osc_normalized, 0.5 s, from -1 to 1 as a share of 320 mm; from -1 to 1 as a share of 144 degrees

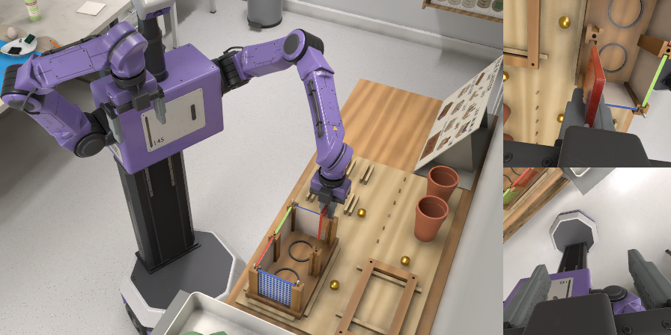R 374 -200 601, 0 0 -100, 0 -100 0, 94. L 590 190 244, 0 0 -100, -89 -46 0, 11. Base. Camera 1305 -550 1454, -57 40 -72, 58 81 -1

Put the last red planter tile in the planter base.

[0.000, 0.000, 0.000, 0.000, 0.000, 0.000, -1.00, -0.002, -0.001, -0.056, 0.000, 0.000, 0.000, 1.00, 0.000, 0.000, 0.000]
